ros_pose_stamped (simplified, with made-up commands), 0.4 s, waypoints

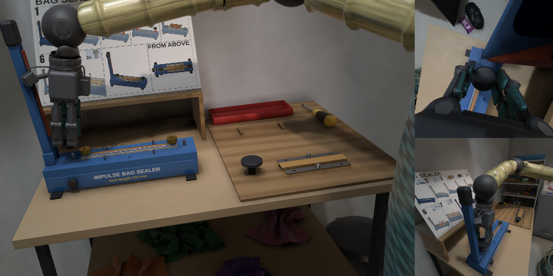R 875 80 125, 12 15 -98, 80 -60 1, 44. Base. Camera 80 422 435, 66 -64 -40, -72 -69 -7
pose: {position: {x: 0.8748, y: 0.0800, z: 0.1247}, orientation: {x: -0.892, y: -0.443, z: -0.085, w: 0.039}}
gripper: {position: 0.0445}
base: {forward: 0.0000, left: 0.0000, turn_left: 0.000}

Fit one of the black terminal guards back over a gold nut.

pose: {position: {x: 0.8745, y: 0.0789, z: 0.1083}, orientation: {x: -0.891, y: -0.443, z: -0.085, w: 0.038}}
gripper: {position: 0.0354}
base: {forward: 0.0000, left: 0.0001, turn_left: 0.001}
